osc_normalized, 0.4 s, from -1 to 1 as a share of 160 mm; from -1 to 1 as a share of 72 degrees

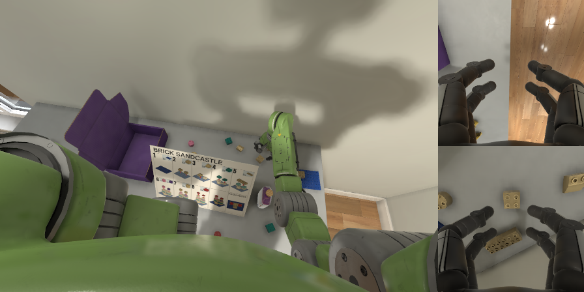R 502 -149 78, 0 0 -100, 59 81 0, 46, tips 18 -31 147, 18 31 147, -18 30 147, -18 -30 146. L 36 506 221, 0 0 -100, -100 0 0, 46, tips 18 31 147, 18 -31 147, -18 -31 147, -18 31 147. Base. Camera 93 12 876, 45 8 -89, 17 -98 0

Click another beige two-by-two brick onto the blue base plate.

[0.012, 0.005, -0.274, -0.001, 0.001, 0.006, 0.27, 0.000, 0.000, 0.000, 0.000, 0.000, 0.000, 0.000, 0.000, 0.000, 0.000, 0.000, 0.000, 0.000, 0.000, 0.000, 0.000, 0.000, 0.000, 0.27, 0.000, 0.000, 0.000, 0.000, 0.000, 0.000, 0.000, 0.000, 0.000, 0.000, 0.000, 0.000, 0.000, 0.000, 0.000]
